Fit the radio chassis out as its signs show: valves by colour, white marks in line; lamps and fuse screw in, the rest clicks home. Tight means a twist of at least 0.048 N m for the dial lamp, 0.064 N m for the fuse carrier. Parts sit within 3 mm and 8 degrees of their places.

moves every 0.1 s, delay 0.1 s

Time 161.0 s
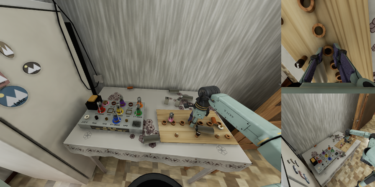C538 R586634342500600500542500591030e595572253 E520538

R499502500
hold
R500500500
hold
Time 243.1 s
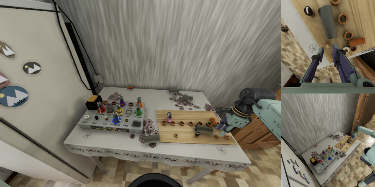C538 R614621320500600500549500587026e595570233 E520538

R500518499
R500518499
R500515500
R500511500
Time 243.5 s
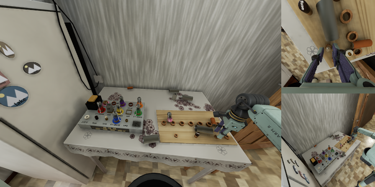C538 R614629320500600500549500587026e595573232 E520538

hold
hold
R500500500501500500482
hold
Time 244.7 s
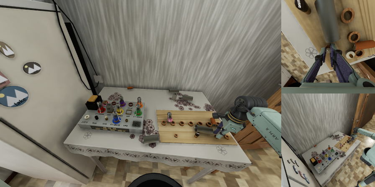C538 R614631320500600500549500587012e595575232 E520538

R500477500
R498470500
R493464501499496500500
R485461502499490500500
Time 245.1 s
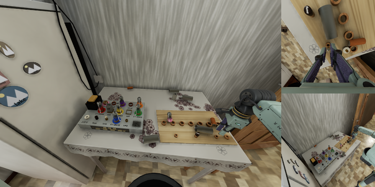C538 R614620320500600501549500587012e594570232 E520538

R471468505500486500500
R458478507500485500500
R451485507500484500500
R449489508500484501500e496481506
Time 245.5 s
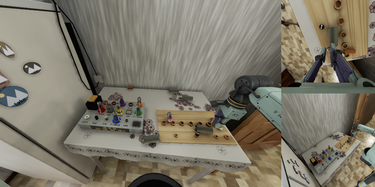C538 R599607322501600500530499595012e593563233 E520538

R449492508499484501500e496479509
R449493508500484501500
R448495508500484501500
R449496508500484501500
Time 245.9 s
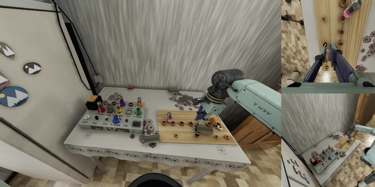C538 R577604326501600500506500600012e592557237 E520538

R448496508500484501500
R449497508500484500500
R448498508500484500500
R448499508500484501500
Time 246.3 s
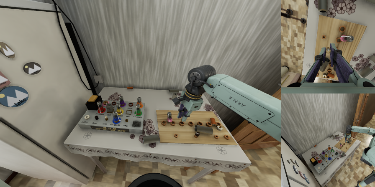C538 R554602330501600500481500598012e592554247 E520538

R449500508500485501500
R448500508500484501500e493500539
R447500508500484501500e491502542
R448501508500484501500
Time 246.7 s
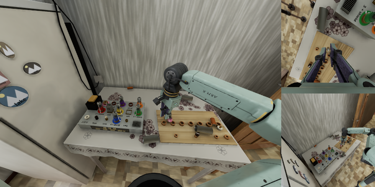C538 R535602333501600500461500592012e590553263 E520538

R450502508500484500500
R448503508500484500500
R448505508500484501500
R449506508500484501500
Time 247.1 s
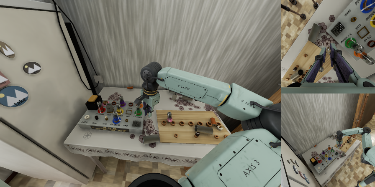C538 R509603337501600500437501578012e583551282 E520538

R450507509500484501500
R450509508501484501500
R456513507501484500500
R464514506500484500500
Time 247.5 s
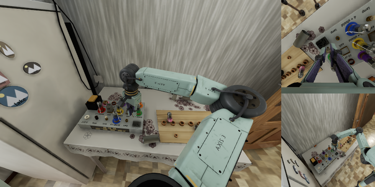C538 R487607341500600500420500561012e571551301 E520538

R477516504500485501500
R488517502500487501500
R496511501501492501500
R499506500500495500500
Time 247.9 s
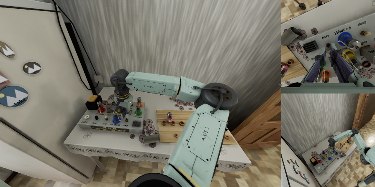C538 R479613342500600500410500544012e563555310 E520538

R501502500500498500500
hold
hold
hold
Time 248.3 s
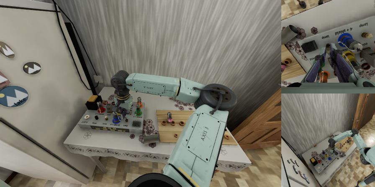C538 R479614342500600500409500540012e563556311 E520538

hold
R500503499
R500506498
R500507498
R500506499
R500506500
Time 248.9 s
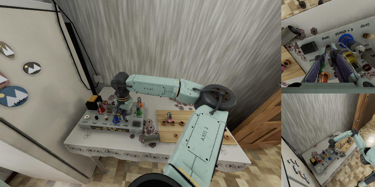C538 R478616342500600500409500541012e563557311 E520538

R500506500
R500505500
hold
hold
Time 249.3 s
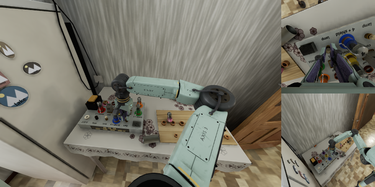C538 R478618342500600500409500541012e563558311 E520538

R500503500500506500500
R500503500500514500500
R500503501500530500500
R500503501500546500500
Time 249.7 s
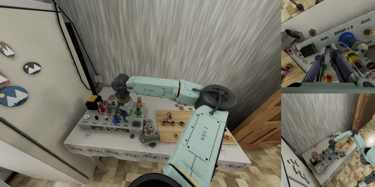C538 R478618342500600500416500554012e563557311 E520538

R500503501500553500500
R500503501500554500500e499496499
R500503501500554500500e499499500
R500503501500555500500e500502501
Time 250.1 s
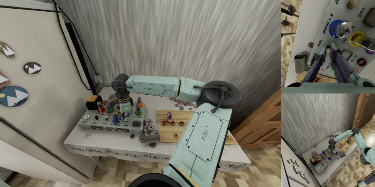C538 R478618342500600500478500598012e563553309 E520538

R500503501500554499500e501502501
R500503501500554499500
R501503501500555500500e500503501
R501503501500555500500e501504501
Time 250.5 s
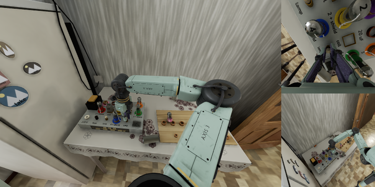C538 R478618342500600500555500583012e562552309 E520538

R501503501500554500500e499497499
R501503500500555499500e500502501
R501503500500555499500
R501503500500554500500e501505501
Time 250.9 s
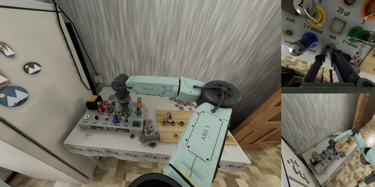C538 R478618342500600500598500518012e563553309 E520538

R501503500500556500500e501505501
R501503500499555500500e500499500
R501503500499554500500e500502501
R501503500500555500500
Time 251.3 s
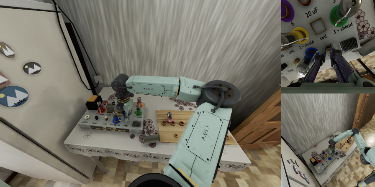C538 R478618342500600500581500441012e563552309 E520538

R501503500500555500500e497490497
R501503500500551500500
R501503500499532500500
hold
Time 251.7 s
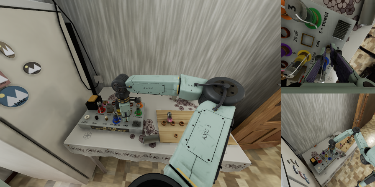C538 R478618342500600500518501402012e562549308 E520538

R500502500500502499500
hold
hold
R500500500
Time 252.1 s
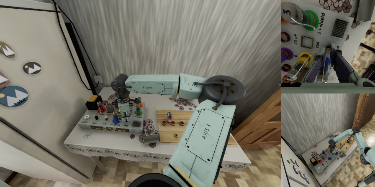C538 R478618342500600500514500401012e561547308 E520538

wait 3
R500500500500500500510
R500500500500500500509
hold
hold
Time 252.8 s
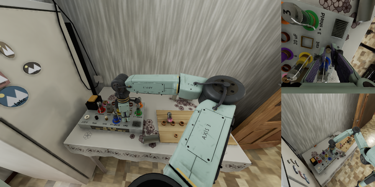C538 R478618342500600500514500401020e561547308 E520538

R500500500500499500500
R500501500500482500500
R500502500500459500500
R500502500500447500500
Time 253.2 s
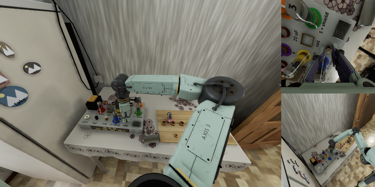C538 R478619342500600500533500405021e562548308 E520538

R500501500500444500500
R501501500500445500500e503521506
R500500499500445500500
R500500500500445500500
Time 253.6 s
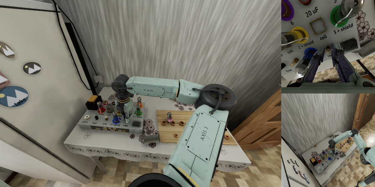C538 R479619342500600500592500461021e563557310 E520538

R500500500500446500500
R500500500500445500500
R500501500500444500500
R500500500500445500500e498517505
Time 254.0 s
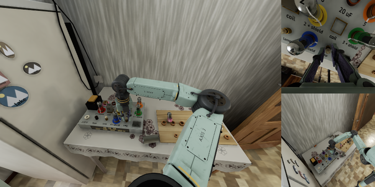C538 R479619342500600500591500542021e564563312 E520538

R500500500500445500500
R500500500500445500500
R500500500500444500500
R500500500500443500500e498505502
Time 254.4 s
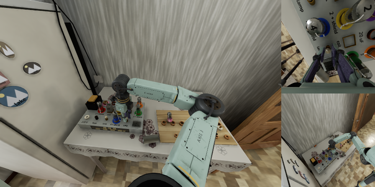C538 R479619342500600500531500595021e564570314 E520538

R500501500500444500500e500495499
R500500500500445500500
R500500500500444500500
R500500500500444500500e499502501
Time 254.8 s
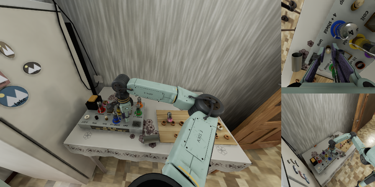C538 R479619342500600500449500586021e564570314 E520538

R500500500500445500500e502493498
R500500500500444500500
R500500500500445500500
R500500500500444500500e499498500
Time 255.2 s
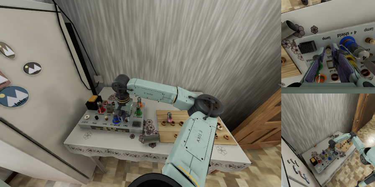C538 R479619342500600500402500521021e563571314 E520538

R500500500500445500500e501492498
R500500500500463500500
R500500500500486500500
hold
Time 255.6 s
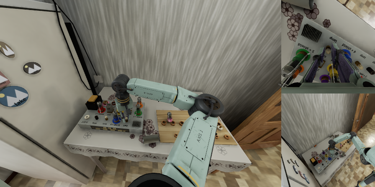C538 R478619342500600500409500459021e563570314 E520538

R500500500500500500487
hold
hold
hold
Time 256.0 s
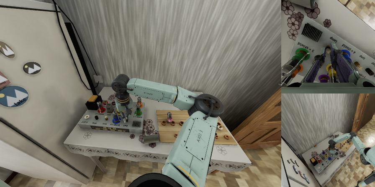C538 R478619342500600500409500458014e563570314 E520538

hold
hold
R500500500500501500500
R500500500500519500500
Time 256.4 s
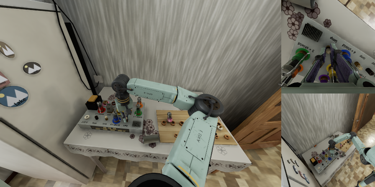C538 R479619342500600500409500458012e563570314 E520538

R500500500500541500500
R500500500500553500500
R500500500500555500500
R500500500500555500500
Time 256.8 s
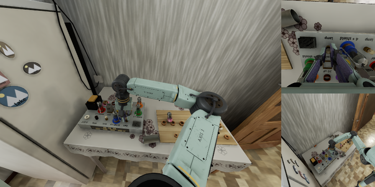C538 R479619342500600500402500518012e564567313 E520538

R500500500500555500500
R500500500500556500500
R500500500500555499500
R500500501500556499500
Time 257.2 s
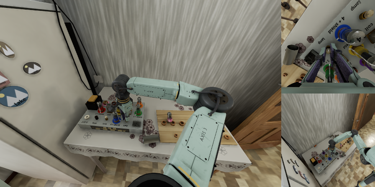C538 R478619342500600500446500584012e564560311 E520538

R500500501500556500500
R500500501501556500500
R500500501500556500500e499494498
R500500501500556500500e500500500
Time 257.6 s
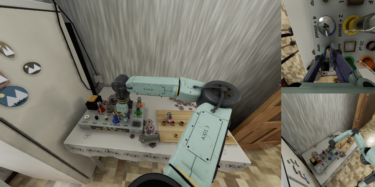C538 R478619342500600500516500599012e563553309 E520538

R501500501500555500500e500500500
R501500501500555499500e500502501
R501500501500556499500
R501500500500556500500e500500500
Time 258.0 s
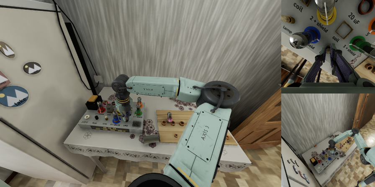C538 R478619342500600500584500554012e563553309 E520538

R501500500500556500500e500503501
R501500500500555499500e500501501
R501500500500556499500e500503501
R501500500500555500500
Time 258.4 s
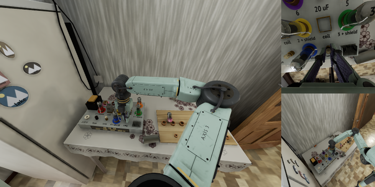C538 R478619342500600500593500463012e563553309 E520538

R501500500500555500500e500500500
R501500500500555499500e500502501
R501500500500555500500
R501500500500537500500
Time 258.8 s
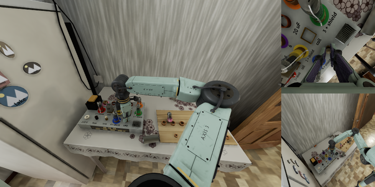C538 R478619342500600500536500407012e563553309 E520538

hold
hold
R500500500500500500500
hold
R501500500500500500510
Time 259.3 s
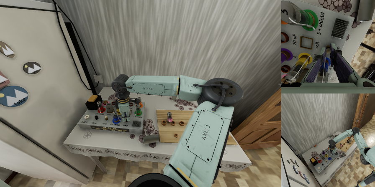C538 R478619342500600500514500401012e562550308 E520538

R501500500500500500509
hold
hold
R499500500500498500500
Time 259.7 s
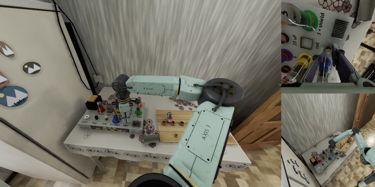C538 R479619342500600500514500401022e562550308 E520538

R499500499500481500500
R500500500500459500500
R500500500500447500500e503519506
R500500500500444500500
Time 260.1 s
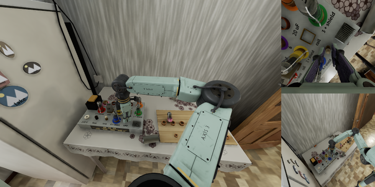C538 R479619342500600500551500414021e563552309 E520538

R500500500500445500500
R500500500501445500500
R500500500500445500500
R500500500500444500500e500518505
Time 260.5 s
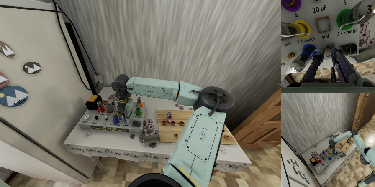C538 R478619342500600500598500480021e564560311 E520538

R500501500500445500500
R500500500500445500500
R500500500500444500500
R500500500500445500500
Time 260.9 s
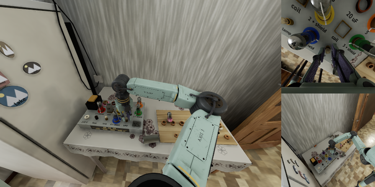C538 R479619342500600500580500560021e564567313 E520538

R500500500500445500500
R499500500500445500500
R500500500500445500500e501496499
R500500500500444500500
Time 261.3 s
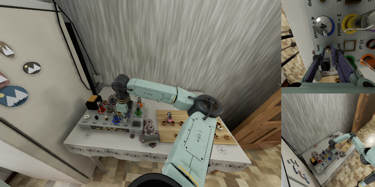C538 R478619342500600500510500599021e563572314 E520538

R501500500500444500500
R500501500500445500500e499504501
R500500500500445500500e499493499
R500499500500444500500
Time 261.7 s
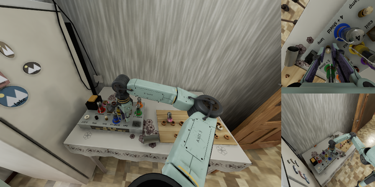C538 R478619342500600500433500574021e563572314 E520538

R500500500500444500500
R500501500500445500500e499503501
R500500500500445500500e501492498
R500499500500446500500
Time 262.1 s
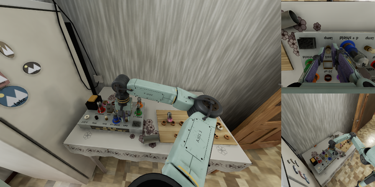C538 R479619342500600500400500501021e563572314 E520538

R500500500500463500500
R500501500500484500500
hold
R500500500500500500487
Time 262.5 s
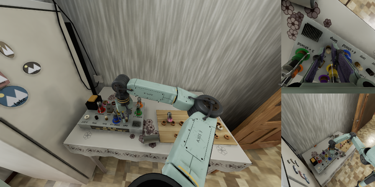C538 R479619342500600500409500457021e563572314 E520538

hold
hold
hold
hold
